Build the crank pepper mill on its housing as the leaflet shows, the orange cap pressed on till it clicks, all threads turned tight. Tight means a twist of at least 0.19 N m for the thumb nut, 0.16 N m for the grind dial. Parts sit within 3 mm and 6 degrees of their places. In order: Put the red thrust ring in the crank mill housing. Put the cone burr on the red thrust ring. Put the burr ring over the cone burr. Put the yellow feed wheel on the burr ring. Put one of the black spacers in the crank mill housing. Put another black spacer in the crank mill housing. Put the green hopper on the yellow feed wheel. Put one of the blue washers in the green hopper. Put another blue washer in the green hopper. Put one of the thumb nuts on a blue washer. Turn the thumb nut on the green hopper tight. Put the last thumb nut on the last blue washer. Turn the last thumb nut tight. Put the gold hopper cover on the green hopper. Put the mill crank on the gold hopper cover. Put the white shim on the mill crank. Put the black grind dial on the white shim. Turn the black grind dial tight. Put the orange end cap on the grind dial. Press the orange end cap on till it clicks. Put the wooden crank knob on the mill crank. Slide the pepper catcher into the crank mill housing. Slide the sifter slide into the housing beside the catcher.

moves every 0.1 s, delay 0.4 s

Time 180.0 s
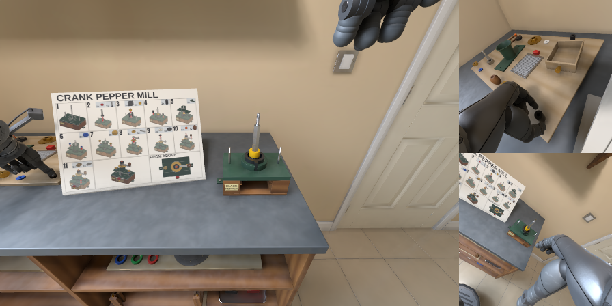C531 R523499271500600497500503600096t515488623i521606624m504606625r487607622l472604602e590492245 L355585357519596521587493451016t515475624i515432626m507457571r490459564l478460557e379536255 E500517

L500497497
hold
hold
L511492506498500504500
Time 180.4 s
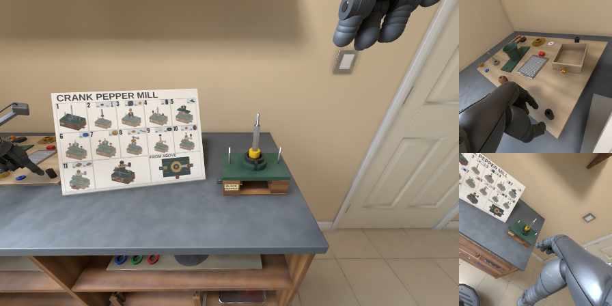C531 R523499271500600497500503600096t515488623i521606624m504606625r487607622l472604602e590492245 L352581352519596521587494451016t515475624i515432626m507457573r490459566l479460559e377535251 E500517

L519487513496500507500
L523489516496501508500
L518498513496500507500
L510502507
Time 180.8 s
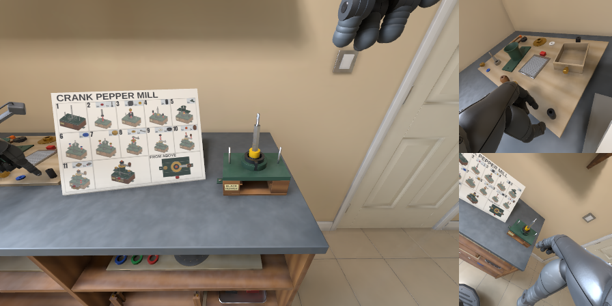C531 R523499271500600497500503600096t515488623i521606624m504606625r487607622l472604602e590492245 L352581351519596521587493451016t515475624i515432626m507457574r490460566l479460559e376535250 E500517

L504500502499500502500
hold
hold
hold
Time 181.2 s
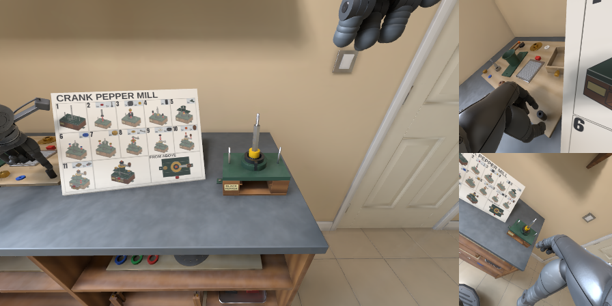C531 R523499271500600497500503600096t515488623i521606624m504606625r487607622l472604602e590492245 L358578357510598516587499450016t515475624i515432626m507457574r490460566l479460559e382531257 E500517

L494506498
L488513497
L488517497
L496513498
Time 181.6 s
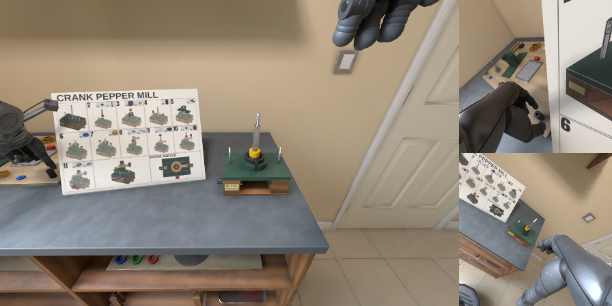C531 R523499271500600497500503600096t515488623i521606624m504606625r487607622l472604602e590492245 L359578357509599515587500451016t515475624i515432626m507457574r490460566l479460559e383531258 E500517

L500508499
hold
hold
hold
